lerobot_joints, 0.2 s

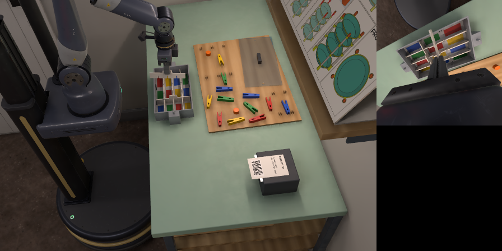R joints -5 17 108 1 58 10, 381 31 965, -6 1 -100, 11 99 1, 2. Torso joints 494. Base. Camera 458 -1029 1922, -1 63 -77, 99 -8 -8
{"j1.pos": -4.7, "j2.pos": 17.1, "j3.pos": 108.0, "j4.pos": 1.3, "j5.pos": 58.5, "j6.pos": 10.2, "grip.pos": 2, "t1.pos": 493.7, "forward.pos": 0.0, "left.pos": 0.0, "turn_left.pos": 0.0}

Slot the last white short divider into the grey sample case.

{"j1.pos": -8.5, "j2.pos": 20.8, "j3.pos": 106.7, "j4.pos": 1.2, "j5.pos": 56.1, "j6.pos": 9.1, "grip.pos": 0, "t1.pos": 493.7, "forward.pos": 0.0, "left.pos": -0.2, "turn_left.pos": 0.0}
